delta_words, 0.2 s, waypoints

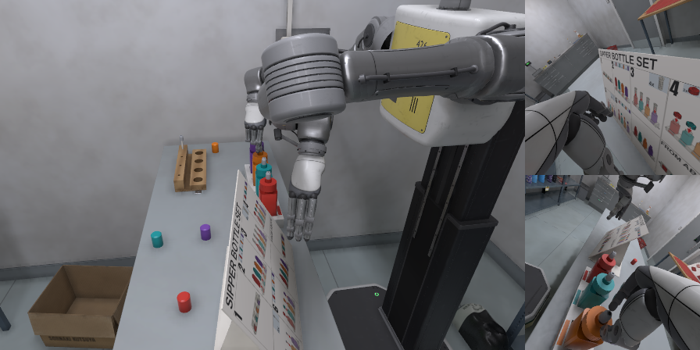R -11 515 1063, 1 100 -1, -12 -1 -99, 15, tips 15 29 134, 16 72 136, 7 48 76, -11 44 70. L 85 487 627, 0 100 0, 20 0 98, 104, tips 9 10 133, 25 -112 135, 6 -113 135, -11 -113 131. Base. Camera 696, 0 51 86, 100 -1 0

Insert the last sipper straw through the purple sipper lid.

R left 22 up 13 away 16 cw 5 open 1t500499500i500501500m500500502r500500501 L right 0 tipaway 0t500500500m500500500r500500500 B500500500
